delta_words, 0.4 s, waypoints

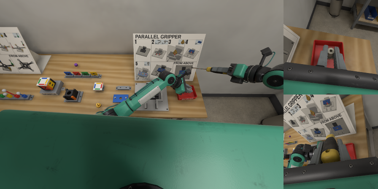R 373 437 355, -47 62 63, 85 52 12, 33. L 304 614 347, 82 58 -1, -1 0 -100, 15. Base. Head 4 63. Camera 677, 0 89 45, 100 0 0

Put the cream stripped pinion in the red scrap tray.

R right 0 close 32 L left 2 down 33 near 1 tipaway 0 close 15 B500500500 E499499
